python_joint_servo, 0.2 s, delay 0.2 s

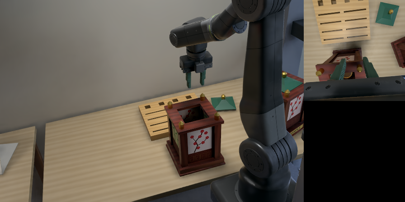R joints -15 16 98 -2 61 20, 468 36 265, 10 0 -99, -8 -100 -1, 42. Torso joints 450. Camera -479 452 899, 80 -20 -56, -31 -95 -10
arm.servo_j([-0.263, 0.281, 1.705, -0.032, 1.057, 0.355])
arm.gripper.move(0.042)
torso.move(0.450)

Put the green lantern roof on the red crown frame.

arm.servo_j([-0.046, 0.494, 1.529, -0.010, 1.053, 0.134])
